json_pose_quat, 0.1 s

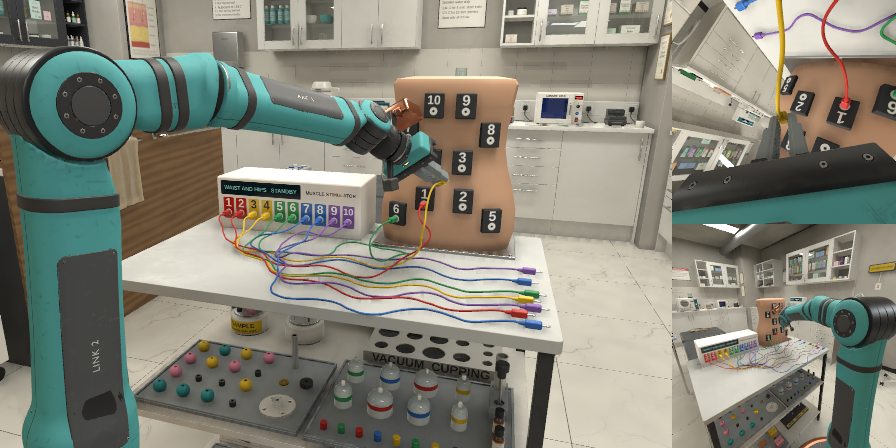R 530 -595 206, 31 -80 -52, 57 59 -57, 12. Camera -531 -265 411, 96 -10 -27, -10 -100 0
{"arm": {"position": [0.530, -0.595, 0.206], "rotation": [0.281, 0.204, 0.847, -0.402], "gripper": 0.012}}

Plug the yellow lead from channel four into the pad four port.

{"arm": {"position": [0.556, -0.570, 0.208], "rotation": [0.301, 0.112, 0.856, -0.405], "gripper": 0.000}}
